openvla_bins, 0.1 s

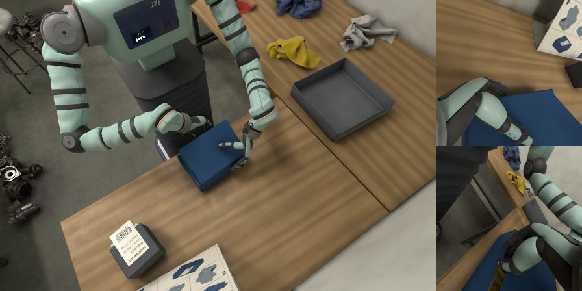R -60 -43 900, 16 56 81, 82 -54 21, 18, tips 13 24 104, 18 54 105, 3 55 105. L 29 38 845, -87 32 37, -46 -81 -37, 81, tips 13 10 103, 18 -89 104, 3 -90 105. Base. Camera 1710, -6 -45 -89

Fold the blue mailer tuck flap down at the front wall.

128 128 128 128 128 128 58 128 128 128 128 128 128 128 128 128 128 128 128 129 128 128 255 128 128 128 128 128 128 128 128 128 128 128 128
